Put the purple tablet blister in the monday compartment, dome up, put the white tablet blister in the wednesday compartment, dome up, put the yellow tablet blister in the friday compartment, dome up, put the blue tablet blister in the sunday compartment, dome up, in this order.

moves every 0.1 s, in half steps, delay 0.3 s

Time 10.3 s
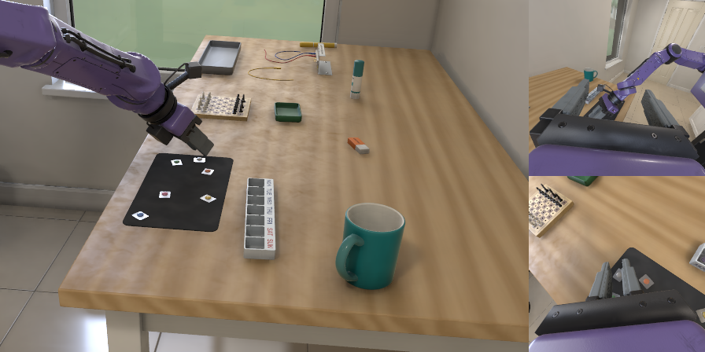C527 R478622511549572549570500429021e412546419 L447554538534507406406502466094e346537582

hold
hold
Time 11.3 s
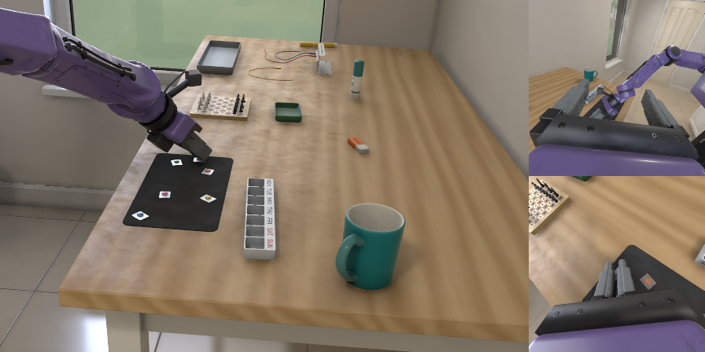C527 R478625511549572549570500429010e412548420 L447554538534507406406502466094e346537582

R514466463
R521462437
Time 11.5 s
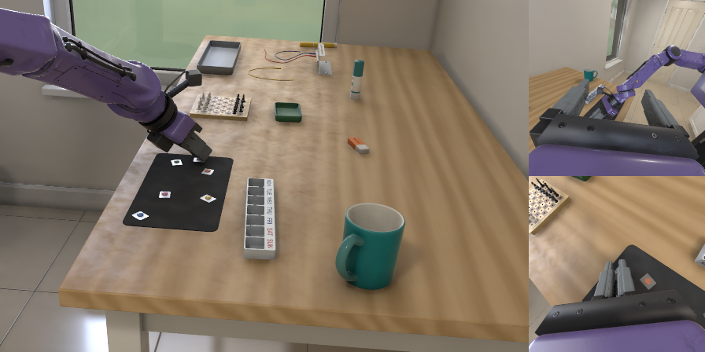C527 R478625511549572549570500429010e412548420 L447554538534507406406502466094e346537582

R532466409500502500500
R539474391
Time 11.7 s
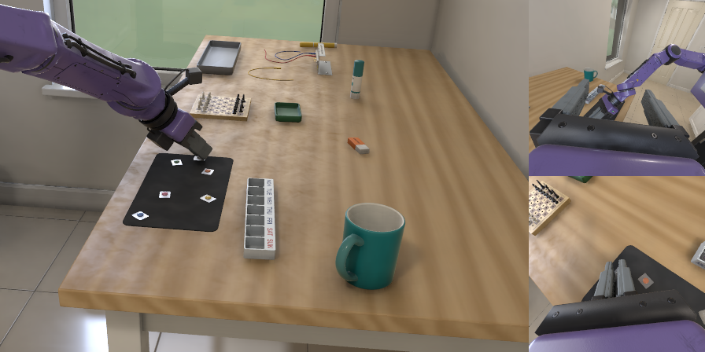C527 R478623510549572549570500429010e413547419 L447554538534507406406502466094e346537582

R548484384
R552492383
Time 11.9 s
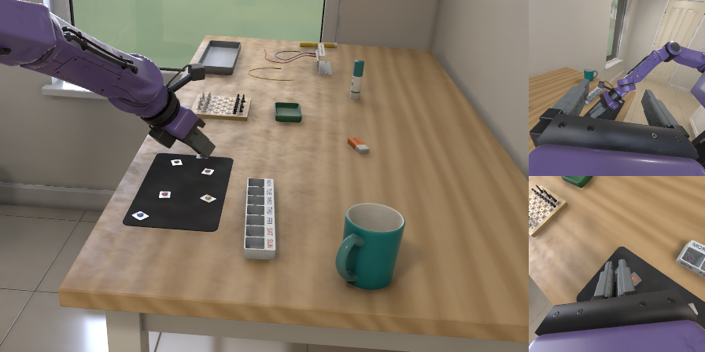C527 R480620504549572549570500429010e414543415 L447554538534507406406502466094e346537582

R561498385500502500500
R566506391
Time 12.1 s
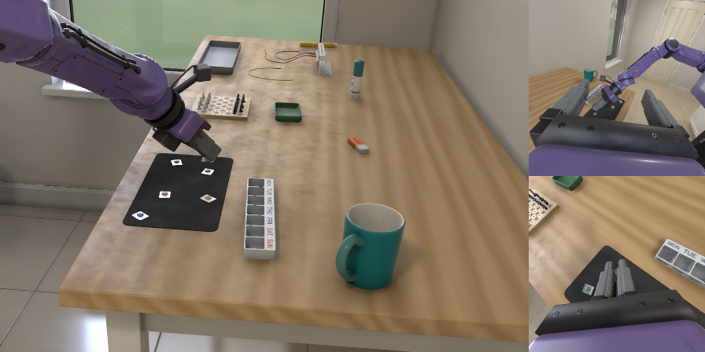C527 R484618495550572548570500428010e416540408 L447554538534507406406502466094e346537582

R571510408
R568514427500502500500
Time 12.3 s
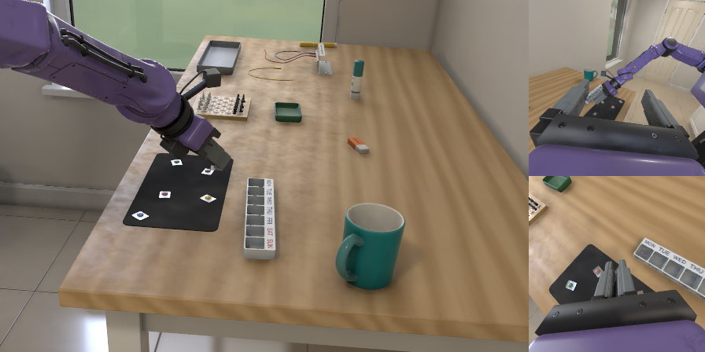C527 R489617485550572548570500428010e417539400 L447554538534507406406502466094e346537582

R557512455
R542510476500502500500
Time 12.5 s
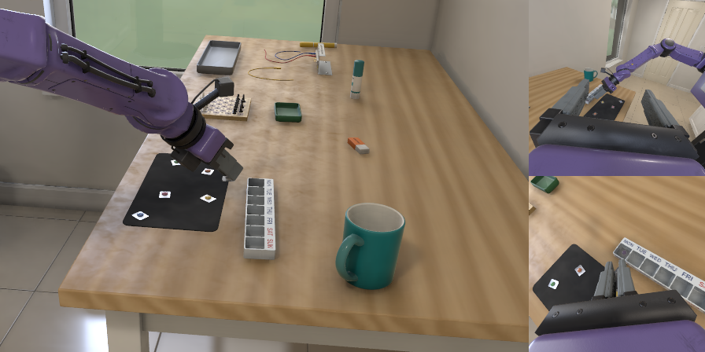C527 R495618476550572548569500428010e418540393 L447554538534507406406502466094e346537582

R525506491
hold
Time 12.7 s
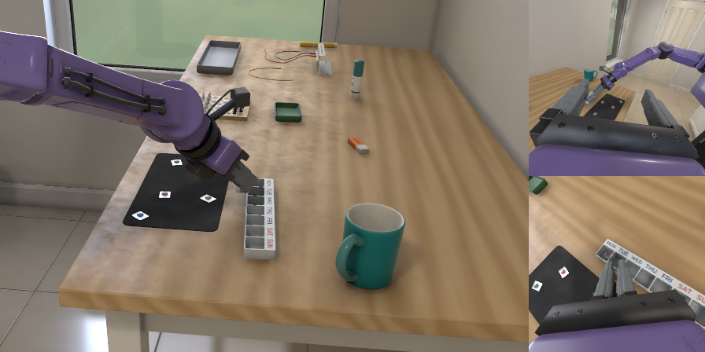C527 R500619471550572548569500428010e419545389 L447554538534507406406502466094e346537582

hold
hold
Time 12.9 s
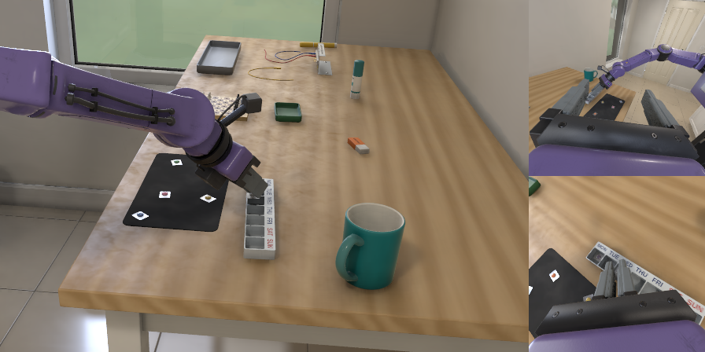C527 R505620468551572548568500427010e419549389 L447554538534507406406502466094e346537582

R500506500
R498512500
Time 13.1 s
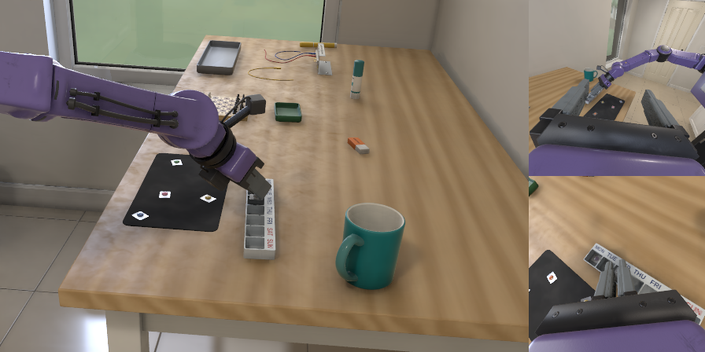C527 R505620468551572548568500427010e419550389 L447554538534507406406502466094e346537582

R498514500
R500510500
hold
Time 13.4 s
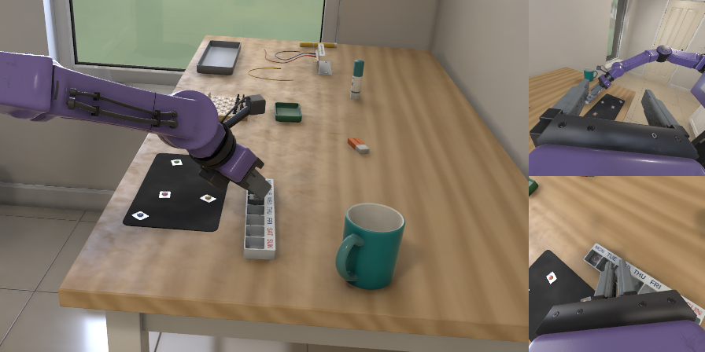C527 R505620468551572548568500427010e419550389 L447554538534507406406502466094e346537582

R500502500500500500504
hold
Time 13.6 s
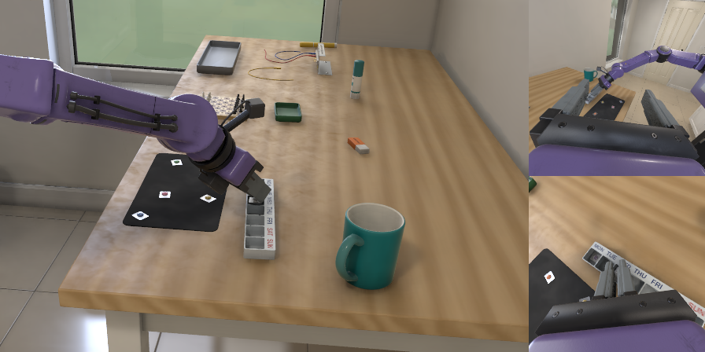C527 R505622468551572548568500427010e419551389 L447554538534507406406502466094e346537582

hold
hold
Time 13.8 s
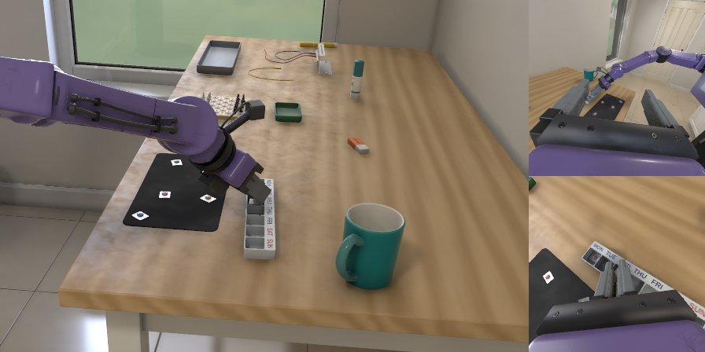C527 R505622468551572548568500427010e419552390 L447554538534507406406502466094e346537582

hold
hold
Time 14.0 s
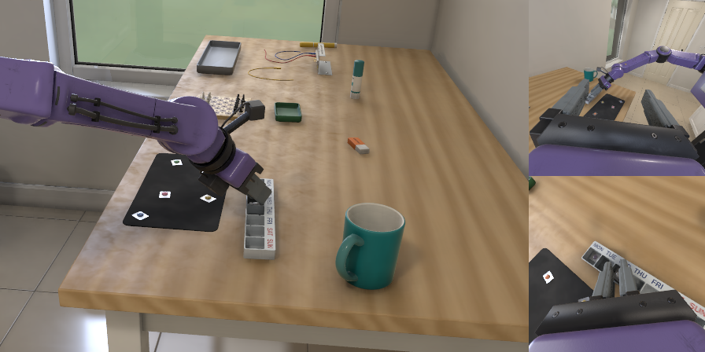C527 R505622468551572547568500427014e419552390 L447554538534507406406502466094e346537582

R498494500500502500500
R494488503500506500507
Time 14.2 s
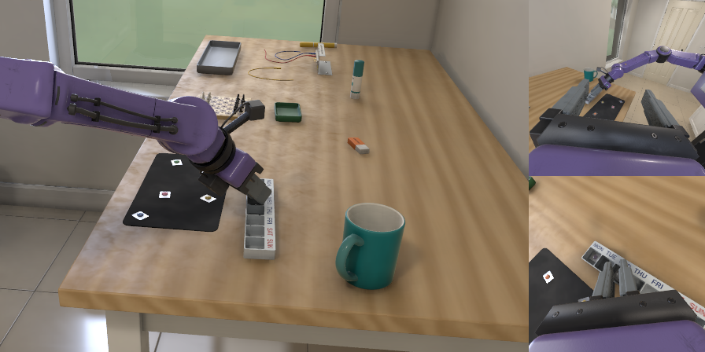C527 R505622468551572547568500427014e419552390 L447554538534507406406502466094e346537582

R483480507498518502500
R469478510498530502506e491414540
R453478512498542502500e482396558
